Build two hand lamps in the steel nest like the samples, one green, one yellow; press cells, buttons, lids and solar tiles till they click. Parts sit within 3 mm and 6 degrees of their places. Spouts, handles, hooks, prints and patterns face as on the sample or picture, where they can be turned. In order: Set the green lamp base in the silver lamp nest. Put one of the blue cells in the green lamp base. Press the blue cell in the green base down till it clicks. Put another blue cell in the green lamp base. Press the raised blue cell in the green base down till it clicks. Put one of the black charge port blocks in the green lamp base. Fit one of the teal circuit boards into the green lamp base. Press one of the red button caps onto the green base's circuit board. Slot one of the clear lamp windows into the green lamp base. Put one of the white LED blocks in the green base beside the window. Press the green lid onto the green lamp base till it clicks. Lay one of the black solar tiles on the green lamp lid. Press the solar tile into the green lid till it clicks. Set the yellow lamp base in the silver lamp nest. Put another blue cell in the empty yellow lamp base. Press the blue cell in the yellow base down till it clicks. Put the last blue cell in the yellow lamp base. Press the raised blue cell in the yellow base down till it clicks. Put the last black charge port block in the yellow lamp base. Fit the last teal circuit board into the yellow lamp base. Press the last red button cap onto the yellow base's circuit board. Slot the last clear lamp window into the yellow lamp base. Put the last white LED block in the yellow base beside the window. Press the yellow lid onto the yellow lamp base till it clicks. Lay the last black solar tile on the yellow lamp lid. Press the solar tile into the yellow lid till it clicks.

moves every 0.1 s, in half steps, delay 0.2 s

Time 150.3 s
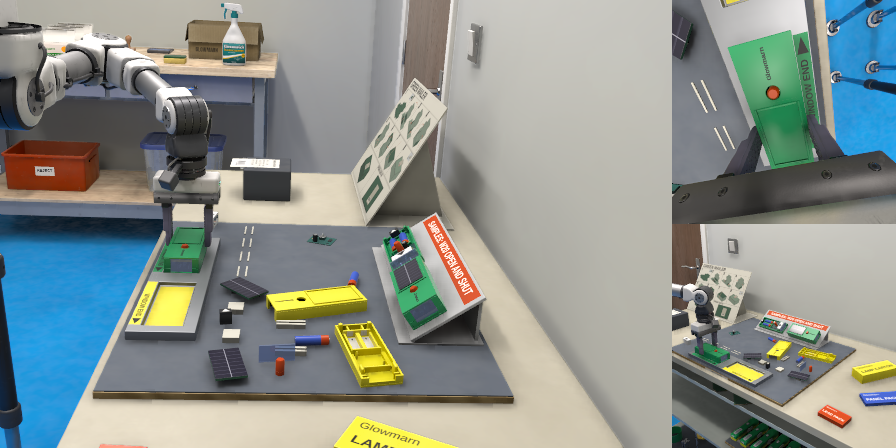C520 R441623556502600500400502495057e385551627

hold
R500514500
R500504500499500502510
R500500500
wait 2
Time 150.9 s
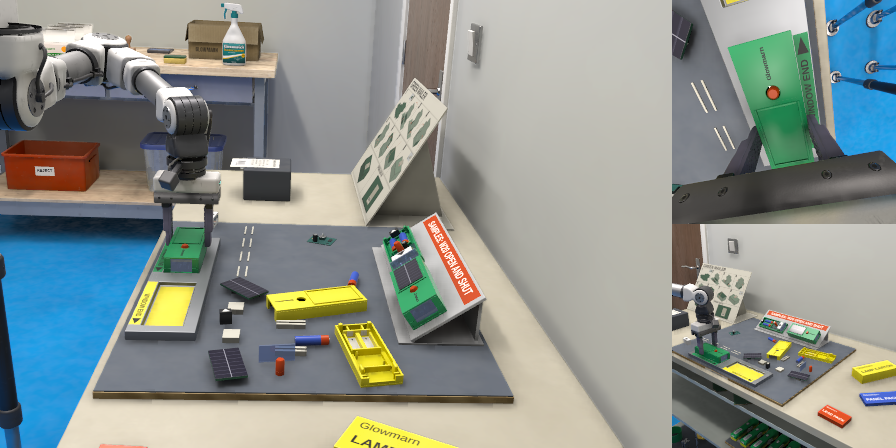C520 R441623556501600500400501495057e385551627

hold
hold
R504474495
R514450484500494500500
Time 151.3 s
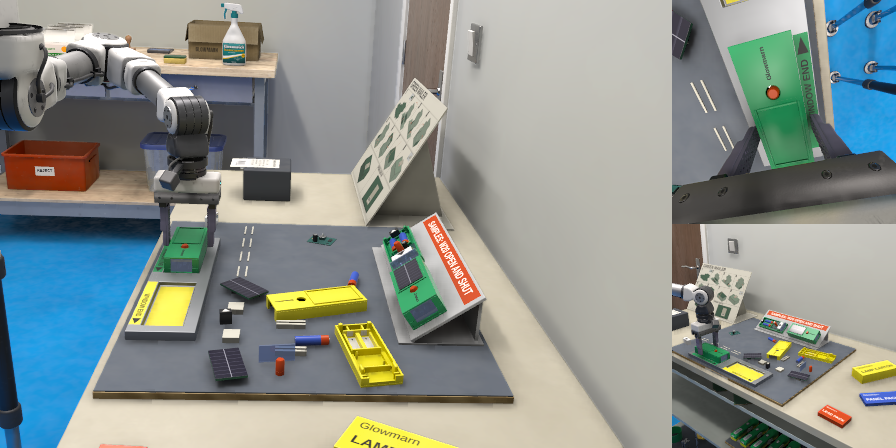C520 R441623556501600500400501495067e385551627

R539452454501474498500
R565472421500452500486
R583490400500438500500
R588498397500434500500e650502433
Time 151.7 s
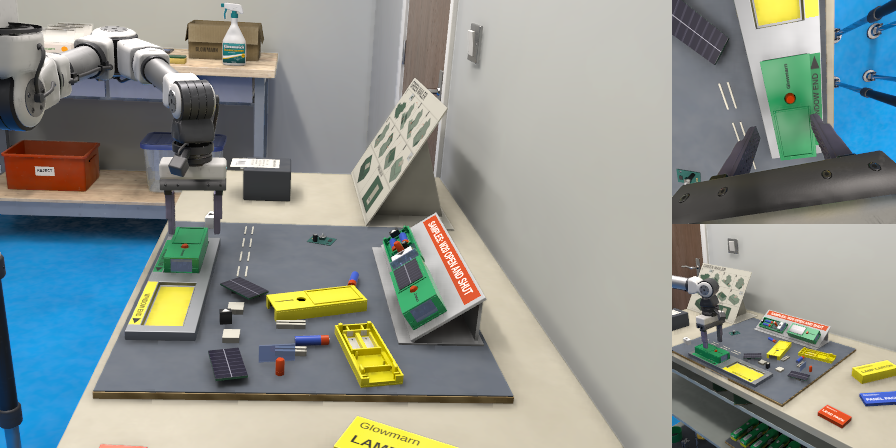C520 R446615549502600500402502483067e391547625

R582506403500438500500e630512428
R572514413500444500500
R554530434500458500500
R536542457499472497500
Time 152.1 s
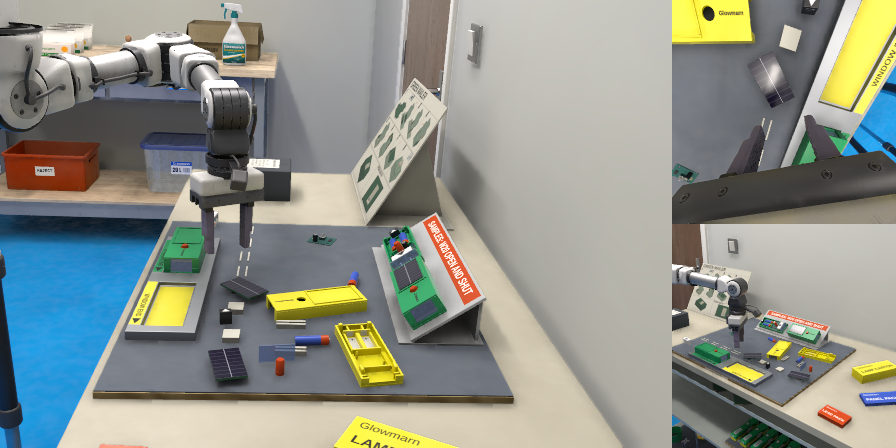C520 R464615529500600500419500442053e421547613

R519542481499486497500
R506534494
R500520500
R500508500
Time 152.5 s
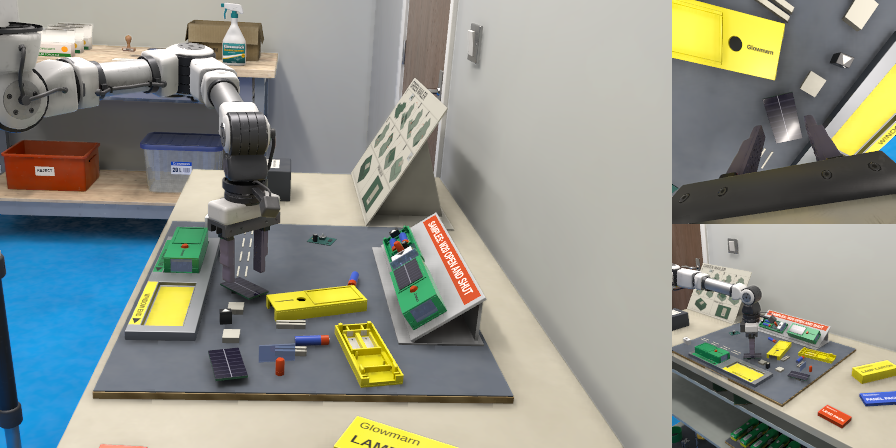C520 R470621521501600500430500429053e433551604

hold
hold
R500506500
R500510500
R500514500
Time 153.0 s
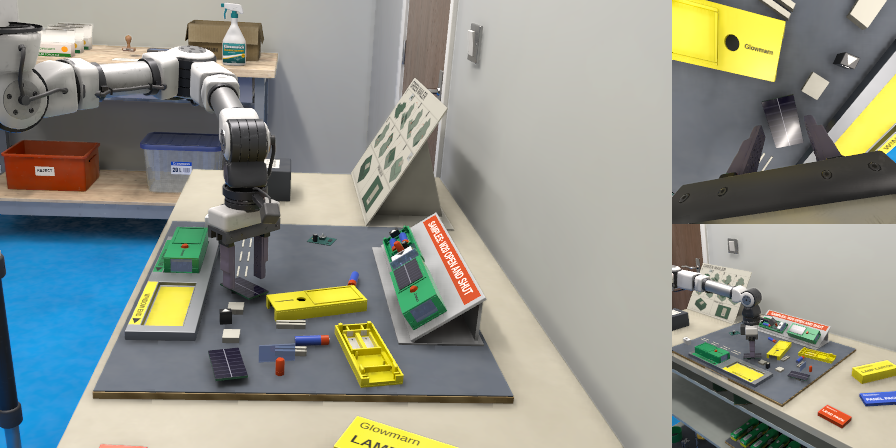C520 R470624520501600500430500428053e433552604

R500512500
R500508500
R500504500
hold
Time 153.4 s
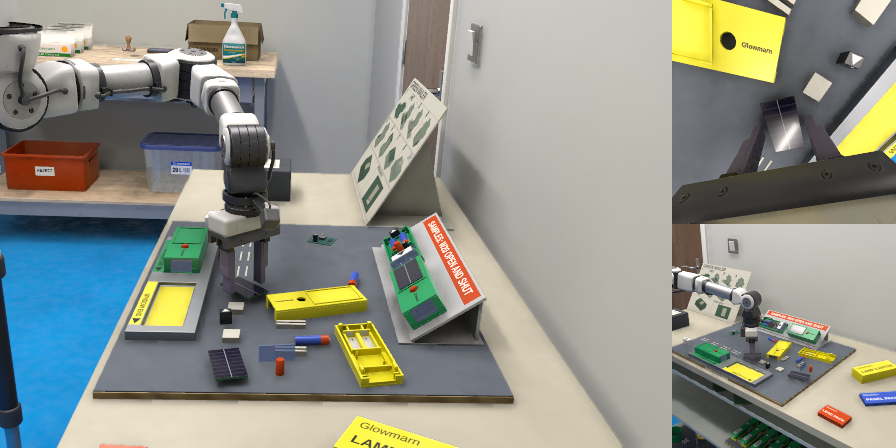C520 R470627520501600500430500429053e434553604

hold
R500500500502500501484
hold
hold
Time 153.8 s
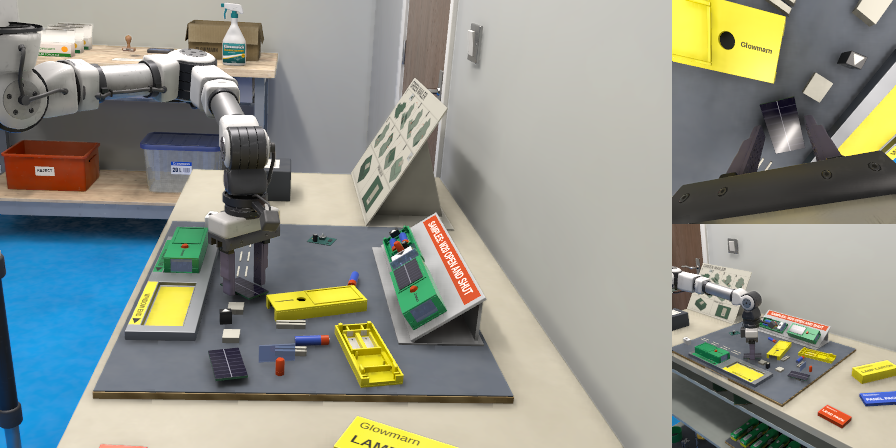C520 R470627520501600500430500429053e434554604

hold
hold
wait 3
R497474501500504500500
R494448506500510500500
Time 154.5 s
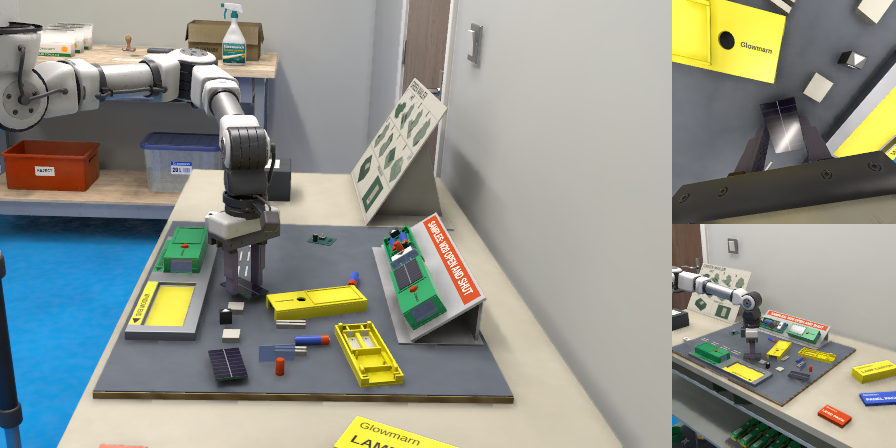C520 R470627520501600500430501429041e434554603

R481426523500524500500
R466422543500538500500
R448440567500548500500
R431466584499550502500e396492568
